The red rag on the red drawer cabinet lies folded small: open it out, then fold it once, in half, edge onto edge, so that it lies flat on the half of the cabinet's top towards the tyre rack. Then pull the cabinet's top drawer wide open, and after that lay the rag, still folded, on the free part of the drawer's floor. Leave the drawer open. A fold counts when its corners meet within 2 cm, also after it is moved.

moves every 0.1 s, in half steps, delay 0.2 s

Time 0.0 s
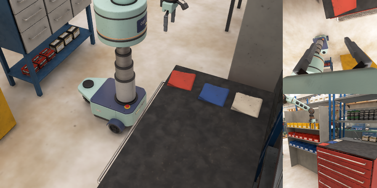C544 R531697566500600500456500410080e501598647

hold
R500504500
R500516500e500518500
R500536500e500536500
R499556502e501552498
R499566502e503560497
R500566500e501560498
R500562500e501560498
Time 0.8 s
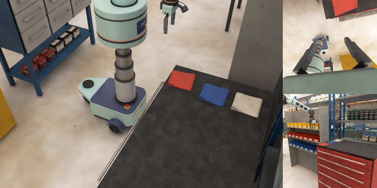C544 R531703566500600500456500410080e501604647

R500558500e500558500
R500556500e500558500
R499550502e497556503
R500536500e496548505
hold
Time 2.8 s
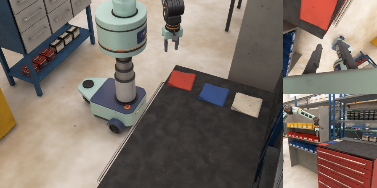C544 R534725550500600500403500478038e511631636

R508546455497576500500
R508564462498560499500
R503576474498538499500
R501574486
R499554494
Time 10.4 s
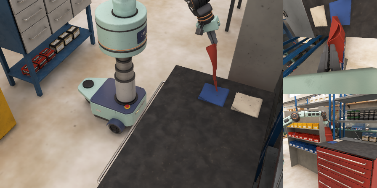C544 R582697522544588481419548534002e516655618

R585488479486500467500
R558492486491500477500
hold
hold
hold
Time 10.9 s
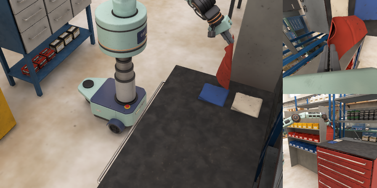C544 R599693518563573474432568529002e518658617

R500500500498500499500
hold
hold
hold
hold
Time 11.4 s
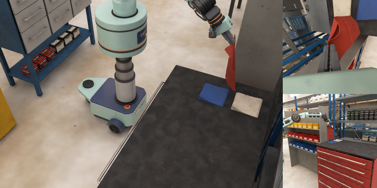C544 R600693517564572473434569528002e518658617

hold
hold
hold
hold
hold
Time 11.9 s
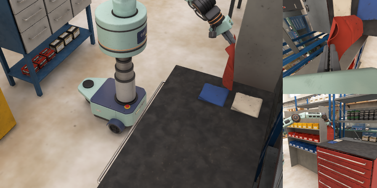C544 R600693517564572473434569528002e518658617

hold
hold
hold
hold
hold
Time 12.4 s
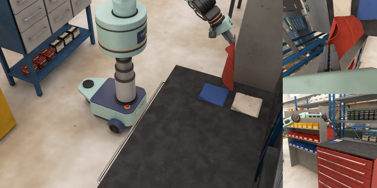C544 R600693517564572473434569528002e518658617

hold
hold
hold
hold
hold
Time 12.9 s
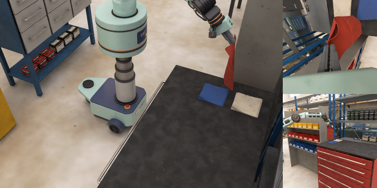C544 R600693517564572473434569528002e518658617

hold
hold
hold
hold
R484518507505500509500
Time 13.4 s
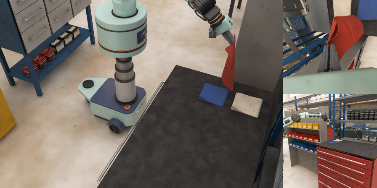C544 R600693517564572473434569528002e518658617

R467538514508500519500
R444558524513500531500e513492513
R428566531515500536500
R417568535515500536500
R410570537513500529500
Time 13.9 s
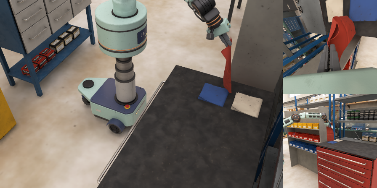C544 R595699519556579476427561531002e519658618

R411578535507500516500
R408582536500500503500
R407584537496500492500
R407586540495500488500
R410590540494500485500
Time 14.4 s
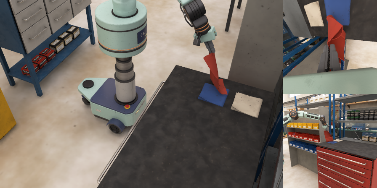C544 R579714526546587481420550534002e518648624

R412590541494500485500
R414590541494500485500
R414590538494500485500
R416592539494500485500
R415590537494500485500e416500470
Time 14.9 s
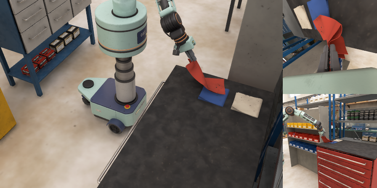C544 R560733534555580477426560531002e502636626

R424582533493500486500e420506468
R432572529495500488500e430512468
R443562525495500491500e436514471
R447556524496500492500e443518471
R452552520496500492500
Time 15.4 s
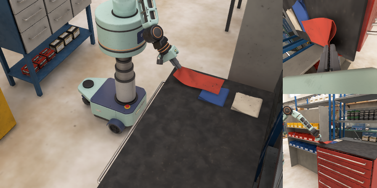C544 R547747540561574474431567529002e490636621

R458546517498500493500
R471532513
R481516508
hold
R499502502
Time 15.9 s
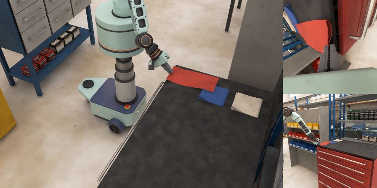C544 R539756543565571472435570528002e480640616

R503502500
R503500500
R502498501498500499510
R499496502498500499509
R493494502500500500520
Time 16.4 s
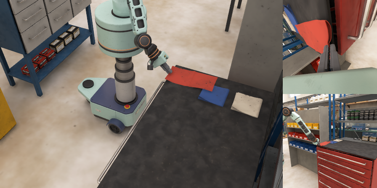C544 R538757543565571473435570528002e479640616

R490492502
R489492504
R477490509
R464482515
R463454516
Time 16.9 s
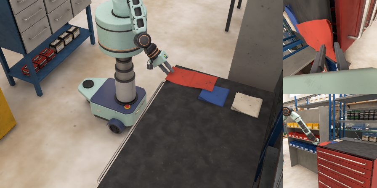C544 R538756544565571472435570528022e479639616

R474428512497498500500
R505418507492486506500
R534428500484470513500
R565454494475454521500
R583480488470442527500
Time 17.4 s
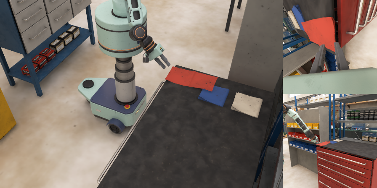C544 R534744546565572474432570522022e478631624

R595498488465434530500
R600506486463432532503
R602510486460430532500
R602510486460430532500
R602510486460430532500
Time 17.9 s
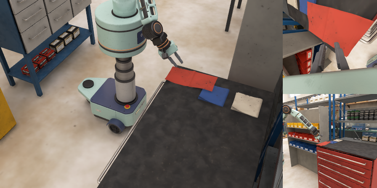C544 R549742544560578482420557482022e488634623

R602510486462430533500
R601510485462432533500
R601510485460432532500
R598510485462432531500
R594508487463436529503
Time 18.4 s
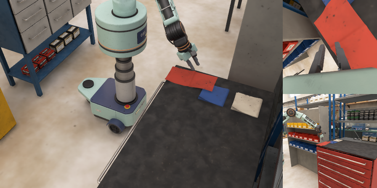C544 R569745541549586487431529434025e504642621

R578506487470446524500
R560504490476460519500
R536502494487476513500
R518500497492488506500
hold
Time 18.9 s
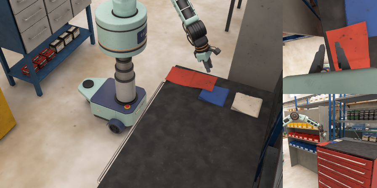C544 R586746538538591485459502409025e519652622

hold
hold
hold
hold
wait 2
R512516495501500498500
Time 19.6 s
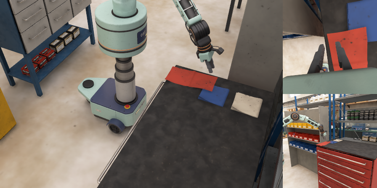C544 R586746538537591484461500408028e520653622

R524532486
R528546485503500500500
R526548488
R516542493
R508536496501502498494
R504528495
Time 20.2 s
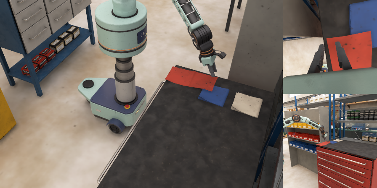C544 R590752536537592485461501408028e522659619

R499518494500500500490
R498508493500500500500
R498510493500500500485
R498506490
R498504493500500500494
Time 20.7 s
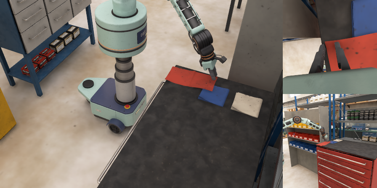C544 R591757535538591485460501408019e523664617

R498506490
R497504487
hold
hold
hold
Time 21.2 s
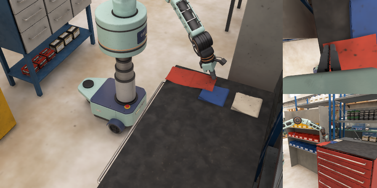C544 R591758533538592485460501408003e523666616

R498502499500500500495
hold
hold
hold
hold
hold
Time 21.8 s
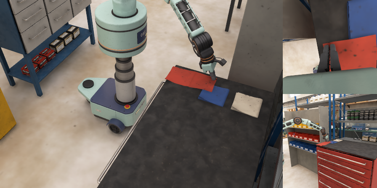C544 R590758532538591485460501408002e523667616

R500500500
R498490499
R497480497
R498470496
R498468496
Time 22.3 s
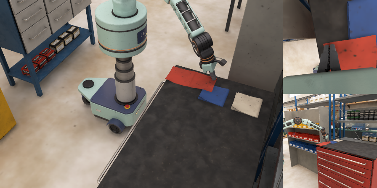C544 R591758532537592485460501408002e523666616

R498478496
R498486496
hold
hold
hold
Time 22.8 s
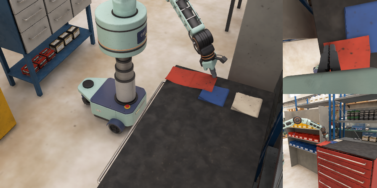C544 R590754532538591485460501408002e522665616

hold
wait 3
R501498506
hold
hold
hold
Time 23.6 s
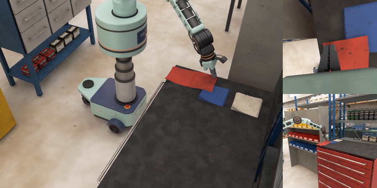C544 R590753531538592485460501408002e522665616

hold
R495476491498500499500
R488450480495502496500
R482420462491504495500
R478406448488506493500
